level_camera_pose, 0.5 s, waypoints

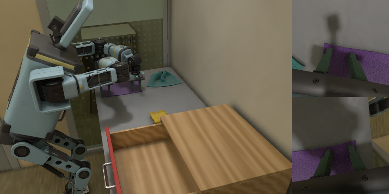R -304 778 1424, 0 100 0, -98 0 -21, 36. L -100 775 1469, -1 100 0, -97 -1 -23, 36. Base. Camera 793, -2 50 87, 100 5 0
R424694606500600500402500479036 L475694617499600500403499477036 B500500500

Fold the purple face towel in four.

R424695606500600500402500479036 L475695617
